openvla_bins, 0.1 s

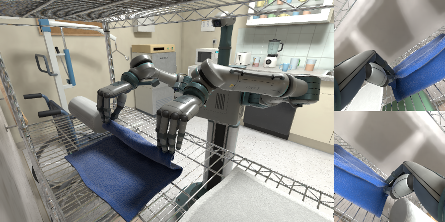R -185 27 548, -24 97 9, -61 -7 -79, 0, tips 15 37 123, 22 53 121, 4 51 124, -13 47 119, -27 50 106. L -8 80 415, -24 97 9, 60 8 80, 0, tips 15 -39 123, 21 -53 121, 4 -52 124, -12 -48 120, -28 -50 106. Camera 1284, -1 -93 -38

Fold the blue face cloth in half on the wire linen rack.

120 139 122 123 127 132 0 128 128 128 128 128 128 128 128 128 128 128 128 128 128 128 121 138 123 123 127 132 0 128 128 128 128 128 128 128 128 128 128 128 128 128 128 128
